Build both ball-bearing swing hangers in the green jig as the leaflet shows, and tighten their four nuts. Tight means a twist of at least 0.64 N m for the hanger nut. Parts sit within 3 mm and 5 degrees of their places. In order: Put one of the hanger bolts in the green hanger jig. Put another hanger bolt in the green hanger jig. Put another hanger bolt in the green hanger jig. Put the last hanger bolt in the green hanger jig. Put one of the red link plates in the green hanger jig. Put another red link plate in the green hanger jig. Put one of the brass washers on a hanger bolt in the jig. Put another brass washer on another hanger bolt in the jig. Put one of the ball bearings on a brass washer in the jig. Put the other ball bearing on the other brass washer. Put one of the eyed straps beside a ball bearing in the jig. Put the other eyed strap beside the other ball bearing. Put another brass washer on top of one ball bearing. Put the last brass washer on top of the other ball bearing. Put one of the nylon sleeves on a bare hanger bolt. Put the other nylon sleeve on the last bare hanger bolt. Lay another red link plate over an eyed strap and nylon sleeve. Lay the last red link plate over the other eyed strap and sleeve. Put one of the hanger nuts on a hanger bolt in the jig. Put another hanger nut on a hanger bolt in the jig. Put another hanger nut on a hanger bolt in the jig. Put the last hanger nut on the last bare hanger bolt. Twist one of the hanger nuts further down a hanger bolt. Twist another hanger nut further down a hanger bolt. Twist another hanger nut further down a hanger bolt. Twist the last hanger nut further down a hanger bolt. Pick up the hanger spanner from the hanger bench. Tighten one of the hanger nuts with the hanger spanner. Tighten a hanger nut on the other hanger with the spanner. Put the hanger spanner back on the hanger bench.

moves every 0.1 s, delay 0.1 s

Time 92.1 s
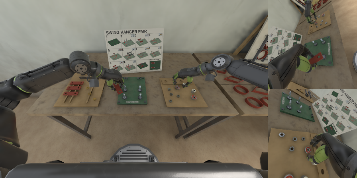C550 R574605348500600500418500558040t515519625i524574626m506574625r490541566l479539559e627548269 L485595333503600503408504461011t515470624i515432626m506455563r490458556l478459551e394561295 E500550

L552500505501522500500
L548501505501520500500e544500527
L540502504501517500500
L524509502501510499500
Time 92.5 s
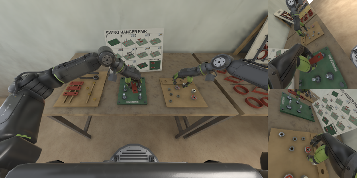C550 R574605348500600500418500558040t515519625i524574626m506574625r490541566l479539559e627548269 L508596335503600502400503495011t515470624i515432626m506455563r490458556l478459551e414562308 E500550

L510515500500504499500
L501511500
hold
L499499499
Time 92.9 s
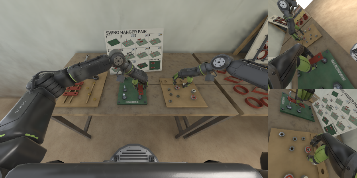C550 R574605348500600500418500558040t515519625i524574626m506574625r490541566l479539559e627548269 L511601336503600502400503499011t515470624i515432626m506455563r490458556l478459551e416565308 E500550

hold
hold
L499499499
L498499498
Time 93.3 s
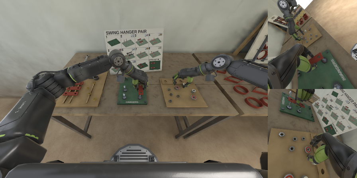C550 R574605348500600500418500558040t515519625i524574626m506574625r490541566l479539559e627548269 L511601336503600502400503498011t515470624i515432626m506455563r490458556l478459551e416565308 E500550

hold
hold
hold
L498499498501501500500
L496499498
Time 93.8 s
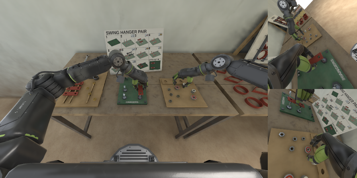C550 R574605348500600500418500558040t515519625i524574626m506574625r490541566l479539559e627548269 L511601335503600503400503499011t515470624i515432626m506455563r490458556l478459551e416565308 E500550

L497500499
L499501499
L500502500
L500502500
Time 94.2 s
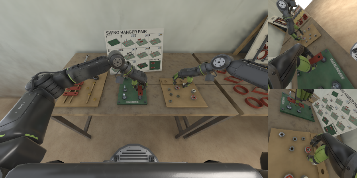C550 R574605348500600500418500558040t515519625i524574626m506574625r490541566l479539559e627548269 L511602335503600503400503499011t515470624i515432626m506455563r490458556l478459551e416566308 E500550

L499501499
L499501498
hold
hold
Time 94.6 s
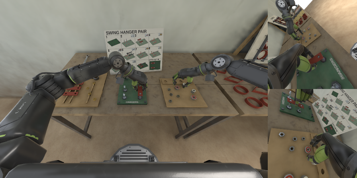C550 R574605348500600500418500558040t515519625i524574626m506574625r490541566l479539559e627548269 L511603335503600503400503499011t515470624i515432626m506455563r490458556l478459551e415566308 E500550

hold
L499505500
L499511500
L499514499
L499513499500501500500
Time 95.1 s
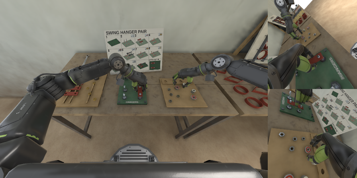C550 R574605348500600500418500558040t515519625i524574626m506574625r490541566l479539559e627548269 L511606335503600503400503499011t515470624i515432626m506455563r490458556l478459551e415568307 E500550

L499511499
L499508499
L499504499t502485496i502516495r500499499l500499500
hold
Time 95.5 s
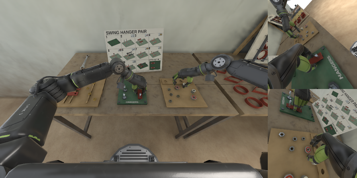C550 R574605348500600500418500558040t515519625i524574626m506574625r490541566l479539559e627548269 L511611335503600502400503500011t515470624i515432626m506455563r490458556l478459551e416571307 E500550

hold
Lt501492498i501508498
Lt500499500i500499500r500501500l500501500
Lt499502500i500497500
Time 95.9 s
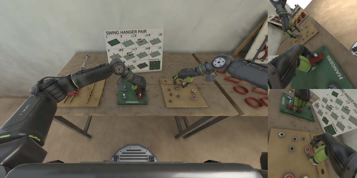C550 R574605348500600500418500558040t515519625i524574626m506574625r490541566l479539559e627548269 L511611335503600502400503500011t515470625i515432625m506455563r490457556l478458551e416571307 E500550

Lt500504500i501496500
Lt500508500i501495500m500501503r500501502l501500501
Lt500509500i500496500m500501507r500501504l501502503
Lt500508499i499500500m500502507r500501507l501502505
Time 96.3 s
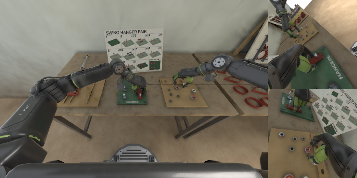C550 R574605348500600500418500558040t515519625i524574626m506574625r490541566l479539559e627548269 L511611335503600502400503500019t515475625i516427625m506456564r490459557l478459551e416571307 E500550

Lm500501507r500501506l500501503
L499492499t500502500m500500505l500500502
L499480499t500498500i500501500m500500502r500500502l500500502
L499470499m500499502r500500502
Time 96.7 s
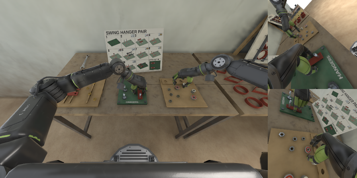C550 R574605348500600500418500558040t515519625i524574626m506574625r490541566l479539559e627548269 L511609335503600502400503500024t515481624i515427625m506457573r490460563l478461555e416569307 E500550

L499467498r500500502
L491472498500496500500t500497500i501504500l501500503
L475481498500490499500t500499500i501500500r500500501l501500502e476488491
L460489499500484499500e462491482
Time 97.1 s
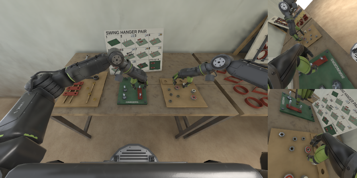C550 R574605348500600500418500558040t515519625i524574626m506574625r490541566l479539559e627548269 L506596335503600503400504493020t515478624i515429625m506456574r490460565l479461559e410563306 E500550

L452493498500481500500t500501500i500498500l500500501e458494476
L449496498500480500500e459496472
L449498498500479500500i499500500e461496469
L449499498499479500500e461495465
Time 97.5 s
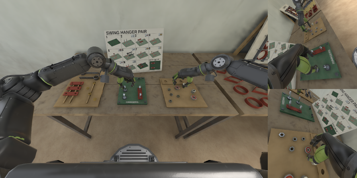C550 R574605348500600500418500558040t515519625i524574626m506574625r490541566l479539559e627548269 L487594335503600504406504467021t515479624i516428625m506456574r490460566l479461560e392561294 E500550

L449499498499479499500
L448500499500479500500
L448501499500479500500
L449501498499479500500
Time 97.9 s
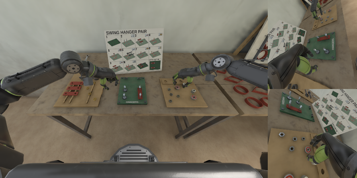C550 R574605348500600500418500558040t515519625i524574626m506574625r490541566l479539559e628548269 L465594335502600504421505439021t515479624i515428625m506456574r490460566l479461560e378559277 E500550

L450502498499479500500
L449504499500479500500
L449504499500480500500
L449504499499480500500
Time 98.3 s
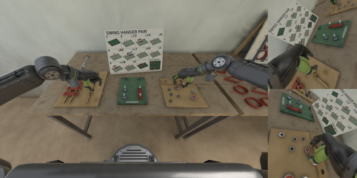C550 R574605348500600500418500558040t515519625i524574626m506574625r490541566l479539559e628548269 L439596335502600504448505415021t515479624i515428625m506456574r490460566l479461560e370556260 E500550

L450505499499479500500
L450507499500479500500
L450507499500479500500
L451508499499480500500
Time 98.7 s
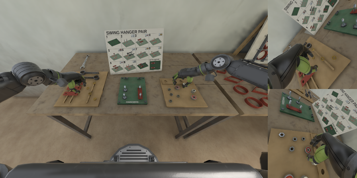C550 R574605348500600500418500558040t515519625i524574626m506574625r490541566l479539559e628548269 L417600335501600504477504403021t515479624i515428625m506456574r490460566l479461560e367553246 E500550

L454508499499481500500
L464510499500485501500
L479513499500491501500
L491511499
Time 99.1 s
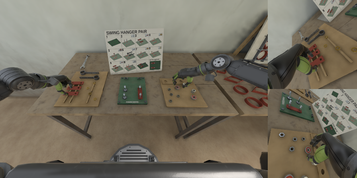C550 R574605348501600500418500558040t515519625i524574626m506574625r490541566l479539559e628548269 L402604335500600503498503400021t515479624i515428625m506456574r490460566l479461560e367551241 E500550

L497505500
L500500500
hold
L501499499
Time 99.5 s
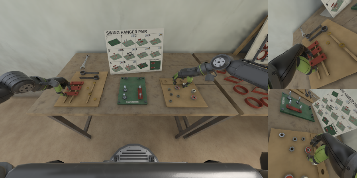C550 R574605348501600500418500558040t515519625i524574626m506574625r490541566l479539559e628548269 L401606335500600503500503400021t515479624i515428625m506456574r490460566l479461560e367551241 E500550

hold
hold
L502499500
hold
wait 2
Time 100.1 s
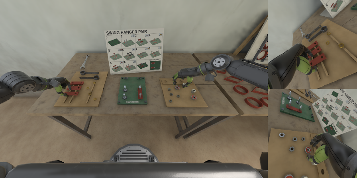C550 R574605348501600500418500558040t515519625i524574626m506574625r490541566l479539559e628548269 L401606335500600503499503400021t515479624i515428625m506456574r490460566l479461560e367551241 E500550

L503505500
L505511500
L504513500501500500500
L501511500
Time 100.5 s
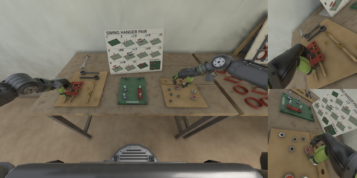C550 R574605348501600500418500558040t515519625i524574626m506574625r490541566l479539559e628548269 L403611336500600503499503400021t515479624i515428625m506456574r490460566l479461560e367552242 E500550

L500507499
hold
hold
Lt500496501i500505500
hold
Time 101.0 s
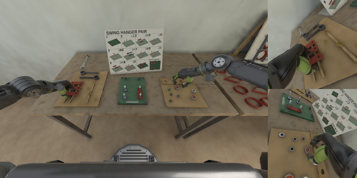C550 R574605348500600500418500558040t515519625i524574626m506574625r490541566l479539559e628548269 L403612336500600504499504400021t515478624i515428625m506456574r490460566l479461560e367552242 E500550

Lt500496500i500505500
Lt500494500i500506500
Lt500493500i500506500
Lt500494500i500506500
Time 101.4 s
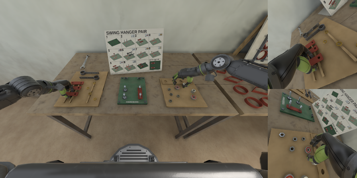C550 R574605348500600500418500558040t515519625i524574626m506574625r490541566l479539559e628548269 L403612336500600503499503400015t515475625i515434626m506456574r490460566l479461560e367552242 E500550

Lt500497499i500503499
Lt501492498i501507498m500500499l500500499
Lt501486496i502512496m500500497r500500497l500500497
Lt501482495i502515495l501500497
Lm500500497r500500497
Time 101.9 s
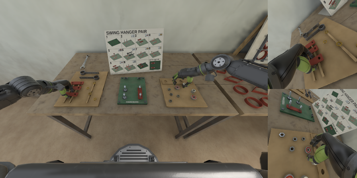C550 R574605348500600500418500558040t515519625i524574626m506574625r490541566l479539559e628548269 L403612336500600503499503400013t515474625i515436625m507456572r490460564l479461557e367552242 E500550

Lm500500497r500500497l501499497
Lm500500497
L499499500m500500497r500500497
L499497500m500500497r500500497l500500498
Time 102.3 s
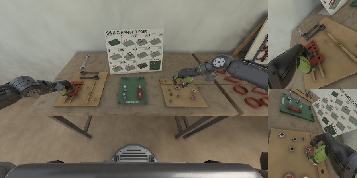C550 R574605348500600500418500558040t515519625i524574626m506574625r490541566l479539559e628548269 L403612336500600503499503400012t515474624i515436625m507456568r490460561l479460555e367552242 E500550

L500492500
L500487500m500500497r500499497l500500498
L500490499500500500500
Lm500500497l500499498
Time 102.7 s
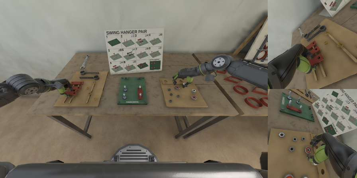C550 R574605348501600500418500558040t515519625i524574626m506574625r490541566l479539559e628548269 L403609336500600503500503400012t515474624i515436625m507456565r491459557l479460552e367552242 E500550

hold
Lt502484496m500499498r499499499l500499499
L502497499
L507490499500504500500
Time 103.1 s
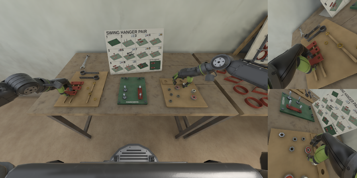C550 R574605348501600500418500558040t515519625i524574626m506574625r490541566l479539559e628548269 L403608336500600503499503400013t515474624i515436625m507455562r490458556l478459551e367552242 E500550

L516482500500508500500r500498499l500499500
L529482499500515500500
L541486499501521500500
L547489499501524500500
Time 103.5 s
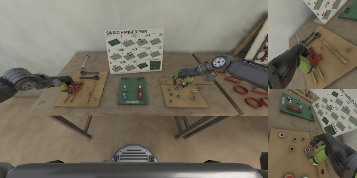C550 R574605348501600500418500558040t515519625i524574626m506574625r490541566l479539559e628548269 L417601336501600504474504404013t515474624i515436625m507455562r490457556l478458551e367553245 E500550

L549490499500525500500e504505526
L549491499500525500500e506503530
L549491500501526500500e508504532
L549492499501526500500e510509533
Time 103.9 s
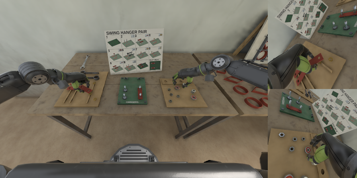C550 R574605348501600500418500558040t515519625i524574626m506574625r490541566l479539559e628548269 L436598335502600504443504418013t515474624i515436625m507455562r490457556l478458551e370555258 E500550

L549493499500526500500e514507538
L549494499500525500500e517508539
L549495499501525500500e521508540
L549496499501526500500e523506540
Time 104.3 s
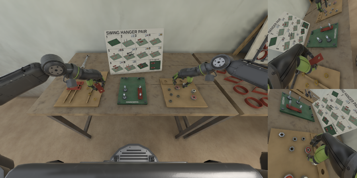C550 R574606348501600500418500558040t515519625i524574626m506574625r490541566l479539559e628548269 L458596335503600504416504446013t515474624i515436625m507455562r490457556l478458551e377559274 E500550

L548497500500526501500
L548498500500525501500
L547498499501524500500
L539500499501520500500
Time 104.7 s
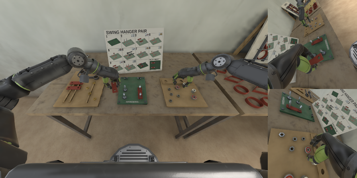C550 R574605348500600500418500558040t515519625i524574626m506574625r490541566l479539559e627548269 L479595335503600503402503482013t515474624i515436625m507455562r490457556l478458551e390561292 E500550

L529501499500516500500
L517508499500509500500
L506514499500503499500
L500511499501501499500
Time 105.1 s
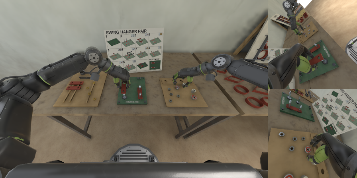C550 R574605348500600500418500558040t515519625i524574626m506574625r490541566l479539559e627548269 L488599335503600502400503497013t515474624i515436625m507455562r490457556l478458551e398563298 E500550

hold
hold
hold
hold
hold
